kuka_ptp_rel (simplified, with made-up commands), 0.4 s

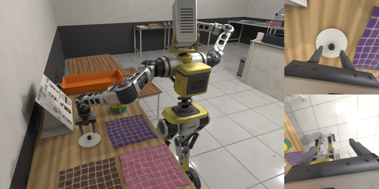R joints 138 51 -108 114 -56 97 -120, 347 -206 372, 0 0 -100, 0 -100 0, 110. L joints 91 141 -111 99 86 -70 -48, 23 614 67, 0 -1 -100, -12 -99 1, 55. Torso joints 435. Base. Camera -862 620 760, 82 -32 -48, -37 -93 0

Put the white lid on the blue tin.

R: PTP_REL {A1 0.32, A2 -0.15, A3 0.22, A4 -0.46, A5 0.38, A6 0.48, A7 -0.12}
L: PTP_REL {A1 -1.92, A2 -3.09, A3 -6.02, A4 -2.00, A5 0.69, A6 7.58, A7 1.46}
L: GRIP(38.7)
SET_torso({t1 -3.8})
